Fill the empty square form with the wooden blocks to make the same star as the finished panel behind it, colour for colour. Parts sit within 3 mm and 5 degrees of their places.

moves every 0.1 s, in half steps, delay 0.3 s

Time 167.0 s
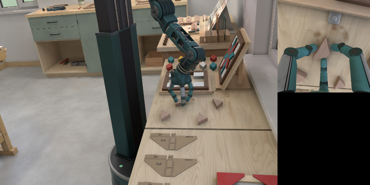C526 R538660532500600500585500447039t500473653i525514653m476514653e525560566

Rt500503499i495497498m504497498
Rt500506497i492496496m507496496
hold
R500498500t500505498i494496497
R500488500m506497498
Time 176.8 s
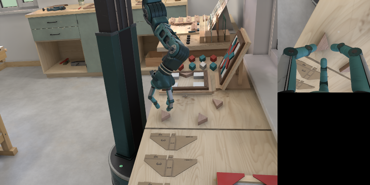C526 R516651506500600500600500493041t500471652i525514652m475515653e516564561

hold
hold
hold
R500516500
R500530500
R499532497
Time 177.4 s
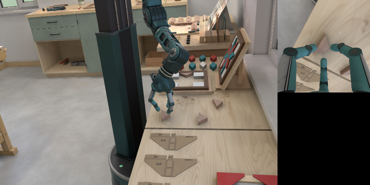C526 R516653506500600500600500493041t500471652i525514652m475515653e516566562

R499528497
R500516500
hold
hold
hold
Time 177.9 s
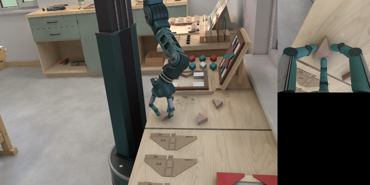C526 R516660506500600500600500493041t500471652i525514652m475515653e518563555

R500500500
Rt500502500i498499500m503499500
Rt500504500i496498500m504497500
hold
Rt500504500i496498500m504497500
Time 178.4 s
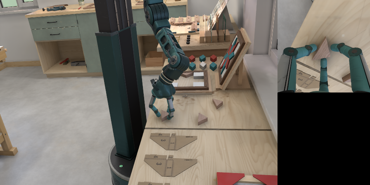C526 R516660506500600500600500493041t500471652i525514652m475514653e518563555

Rt500504500i496498500m504498500
hold
Rt500501500i498499499m503498499
Rt500504498i494496497m507496497
R500498500
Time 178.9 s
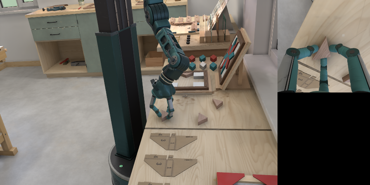C526 R516660506500600500600500492030t500476652i520512653m480511653e518563555

R500488500t500506498i493496497m507496497
R500476500
R500468500
R501464503m507496497
R503470509500496500500
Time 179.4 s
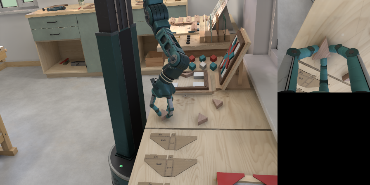C526 R516657506500600500600500493028t500477652i519511652m481511652e517564558

R510478521500488500500
R521480542500474500500
R530480564500460500500
R539484587500446500500
R547490601500436500500
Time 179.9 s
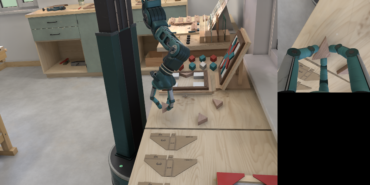C526 R519650511500600500600500503028t500477652i519511652m481511652e515569570

R551494606500434500500
R551494606501434498500
R551496606501432498500
R552500607501432498500
R554504606501434498500
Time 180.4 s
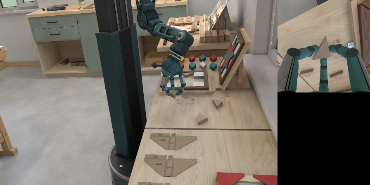C526 R531646538499600500582501557028t500477652i519511652m481511652e505574597

R550508603501436498500
R543512592501444498500
R536514573504454498500
R527516551504468498500
R518518531501480498500
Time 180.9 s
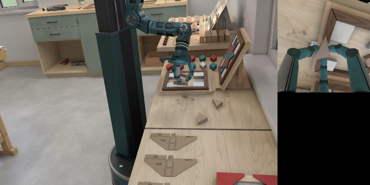C526 R544647565499600499535502594028t500477652i519511652m481511652e490572600

R511512516501490498500
hold
hold
hold
R500504500502500501500
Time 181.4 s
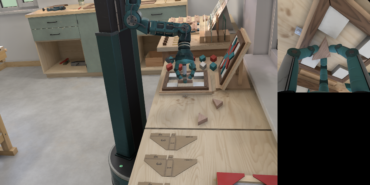C526 R548651573500600500518500598028t500477652i519511652m481511652e489572597

R503508499
R503512499
R500516500
R499520502
R500518500i494495498
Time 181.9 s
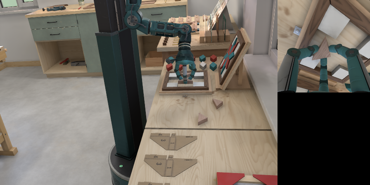C526 R549652573500600501518499598028t500477652i519511652m481511652e490572597

R500516500
R500512500i494495498
Ri494495497
Ri494495497
Ri494495497
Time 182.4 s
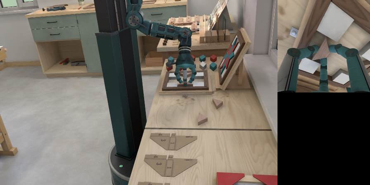C526 R549657573500600501518499598028t500477652i519511652m481511652e492573597

Ri495495498
Rt500504498i496496498m505497498
Rt500501499i499499499m502499499
Rt500499500i501500500m499500500
Rt500499500m499501500
Rt500498500i501501500m498501500
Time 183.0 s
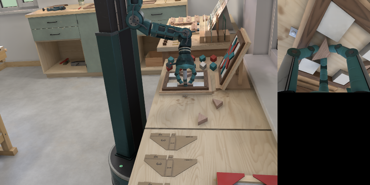C526 R549657573500600501518499598029t500476652i520511652m481511652e492573597

Rt500498500i502501500m498501500
hold
Rm498501500
R500500500497500501500
R500498500483500504500
R501494503470500507500
R502490501461500508500i501500500
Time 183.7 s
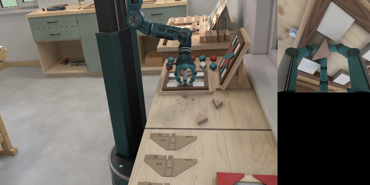C526 R548657573500600500518500598035t500473652i522513653m478513653e492573597

R500490496460500507500
R498494485473500504500
R495498478
R493500477
R496500481
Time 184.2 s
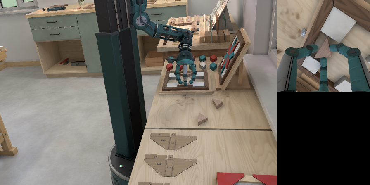C526 R548655571494595469517531593036t500473652i523513653m477513653e498573594

R497500486
R500500493
R499494497
R500488500
R500484500
